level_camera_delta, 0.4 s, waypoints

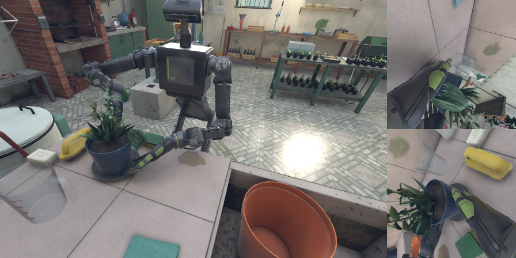R -263 415 580, 75 16 -65, -57 66 -49, 24, tips 55 104 75, 25 138 102, 4 148 108, -18 145 97, -40 123 85. L -189 397 475, -89 -46 -2, 38 -75 53, 30, tips 56 -104 74, 27 -143 97, 5 -153 102, -25 -138 103, -39 -121 88. Camera 526, 2 57 82, 100 -4 0

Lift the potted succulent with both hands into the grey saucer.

R483475514497496499497t500501499i504492507m500503497r500500500l500500501 L534492479503502502499i500500500m500500500r497503502l499499498
